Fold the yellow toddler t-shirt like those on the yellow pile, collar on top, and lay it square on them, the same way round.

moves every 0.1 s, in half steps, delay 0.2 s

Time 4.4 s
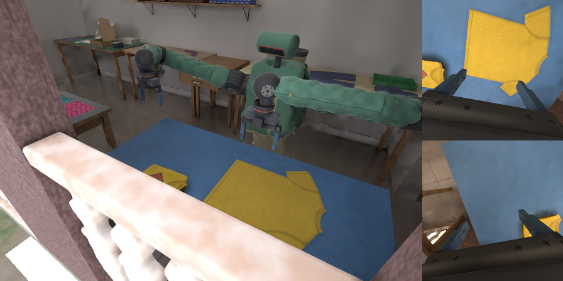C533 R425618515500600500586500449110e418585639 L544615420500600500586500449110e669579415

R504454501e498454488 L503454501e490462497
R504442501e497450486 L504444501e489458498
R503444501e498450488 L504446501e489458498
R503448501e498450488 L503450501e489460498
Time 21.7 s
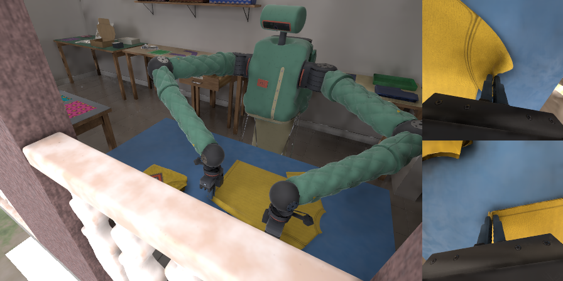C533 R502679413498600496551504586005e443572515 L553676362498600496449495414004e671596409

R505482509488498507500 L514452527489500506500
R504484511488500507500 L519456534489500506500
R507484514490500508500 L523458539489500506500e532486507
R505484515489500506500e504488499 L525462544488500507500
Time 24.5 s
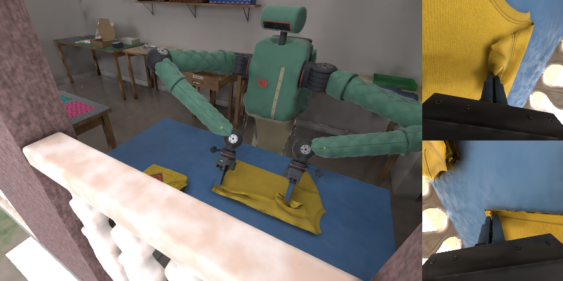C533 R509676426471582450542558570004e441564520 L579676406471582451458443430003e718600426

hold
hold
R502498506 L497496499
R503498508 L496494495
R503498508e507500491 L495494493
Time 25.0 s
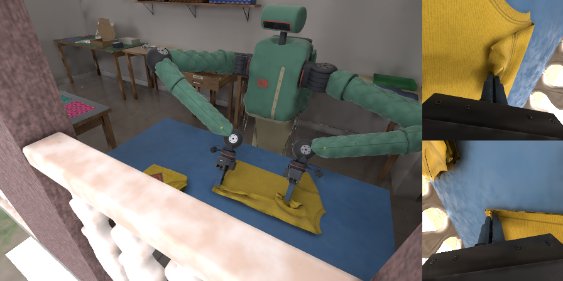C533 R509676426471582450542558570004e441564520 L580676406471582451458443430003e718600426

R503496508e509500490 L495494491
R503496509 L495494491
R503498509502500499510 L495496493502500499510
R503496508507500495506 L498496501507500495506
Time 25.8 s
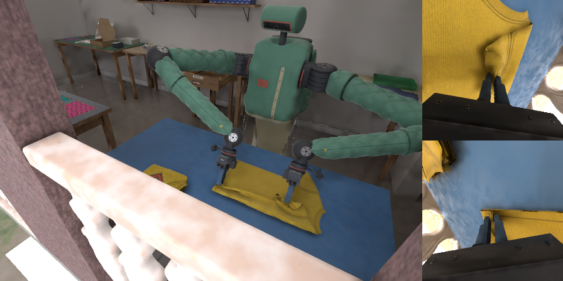C533 R511676429474586456544551574009e441562520 L579675404474586456456449426008e716599425

R503496508517500489509 L503496509517500489509
R503494509517500489500 L503496508517500489500
R503494509516500490500 L503496508516500490500
R502496506511500494500 L500496506509500495500
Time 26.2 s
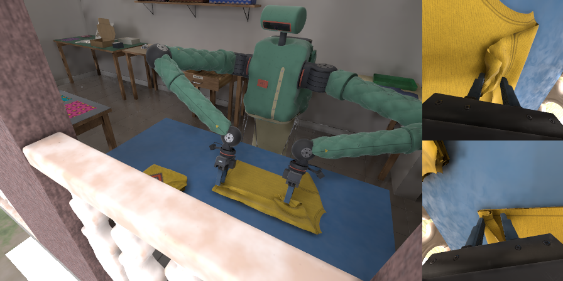C533 R512676430481593467547538580035e441561521 L579675405481593468452463421035e713596424

L499496504
hold
hold
R499496504502500499500 L503498501505500496504
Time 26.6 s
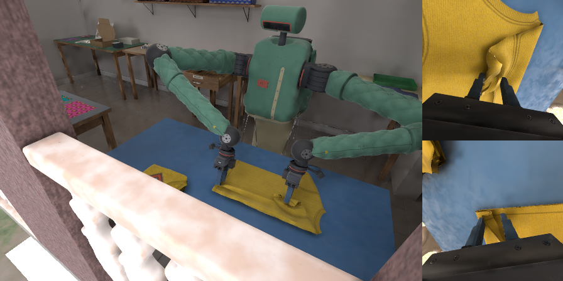C533 R512676430484595473549531582035e441560521 L580675405484595473451469419035e712595423

R499496504507500495503 L504500501512500493516
R499498504514500491500 L506502500523500487500
R502500506517500489504e503514490 L508504499530500483507
R503498508517500489500 L509504501527500482500
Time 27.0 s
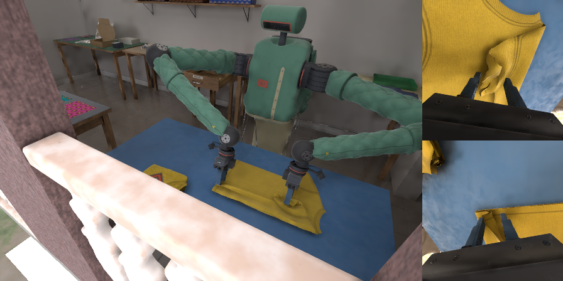C533 R512675431486596477549527583035e441561522 L580675405487597479450476417051e711595422

R506498511517500489500 L510504503522500485500
R505498513516500490500 L511502507514500491500
R507498514512500493500 L510498511507500495500
R508498516509500495500 L513498519
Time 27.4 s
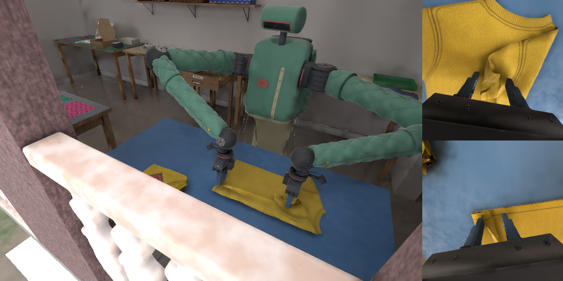C533 R513676432494599490551511585039e440562521 L583677405499600498449498414058e706594420

R509498520509500495500 L517498524
R510498522509500495500e504510492 L519498529
R513498523507500495500e504510492 L519498534
R513498523 L519498534
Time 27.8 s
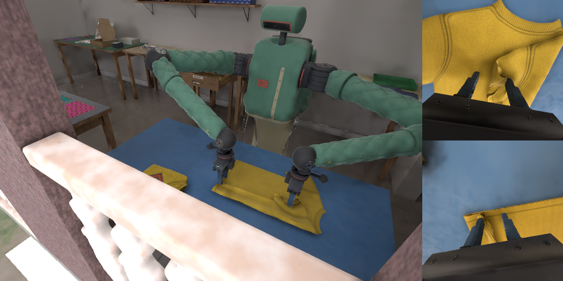C533 R515676436498600497551503586039e440564522 L586677409500600500449500414058e708594421

R511500524 L519498534
R510498522 L516496532
R510496522 L516496532
R513496523 L518496532
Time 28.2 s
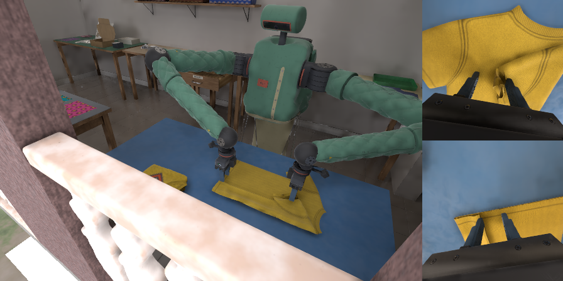C533 R518676440500600500551500586039e439564522 L590677415500600500449500414058e712594423

R513496523 L517496530e506498504
R509496518 L513496523
R504496511 L506496517
hold
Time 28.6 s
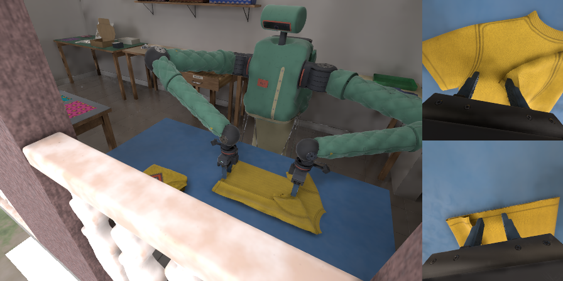C533 R520676444500600499551501586039e439564523 L594677421500600500449500414058e716594425

L501498504
hold
hold
R503496508 L500492506
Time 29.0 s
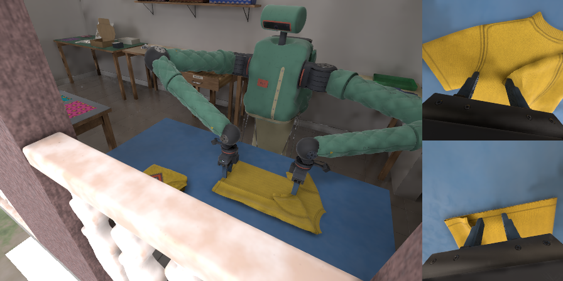C533 R520676445500600500551500586039e439564523 L594677423500600500449500414058e717594426

R504492511e504500494 L502490512500504500497
R509486518e505494496 L505484519500510500500
R513484525500500500497 L508480527500514500492
R516482532 L510478535500518500500
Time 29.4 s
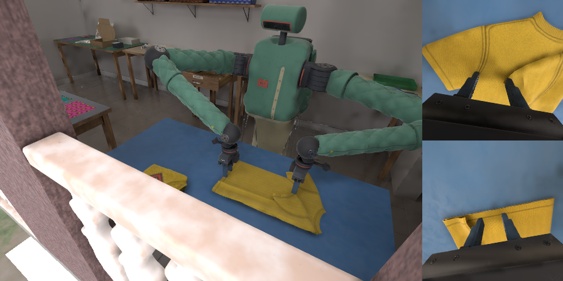C533 R521675446500600500551500586039e439563523 L595676424500600500447500415058e718594426

R520482537500500500496 L510478539500520500495
R523486540 L511482543500522500500
R523490540e503496497 L512488545500522500495
R524494542e503496497 L513494546500524500500
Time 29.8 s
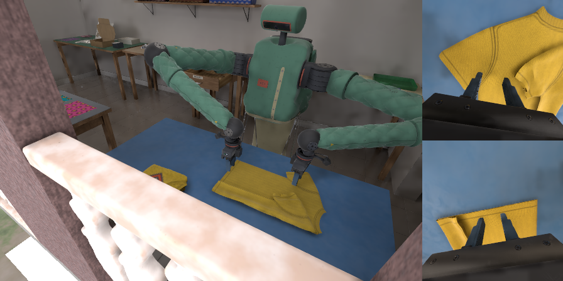C533 R525672453500600499551501586035e438560525 L597672431500600500436500424045e720593428

R525496544500500500496e501500497 L514496550499526498495
R525500546e502504495 L515498552499526498500
R525500546e502504495 L512498551500526500496
R525500544e501504496 L511500549500524500500
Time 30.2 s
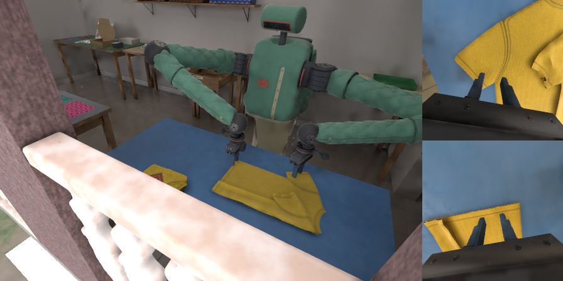C533 R531671462500600499551501586031e438558526 L600671441500600499423500436035e723593429

R521500539e501504496 L510500545502522499500
R515500529e504506492 L506500534502516499500
R509500518e501506496 L504500522500510500500
Re501506496
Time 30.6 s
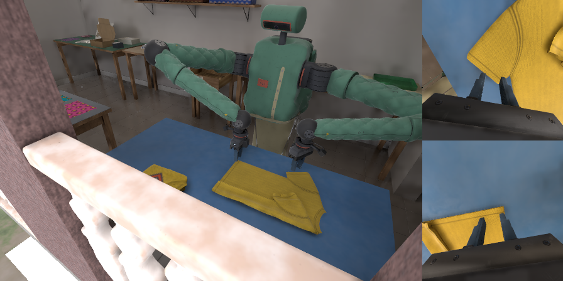C533 R535672470500600499551501586031e439557525 L602672450500600500413500451031e724593430

hold
R499498503
L499498504
hold
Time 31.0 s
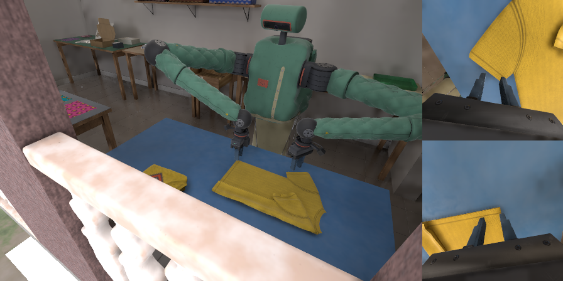C533 R536672471500600499551501586031e439557525 L603672452500600500412500453031e724593430

hold
R501500502 L501500502
R501504502 L501504502
R499510504 L503510501
R499516504 L503516501
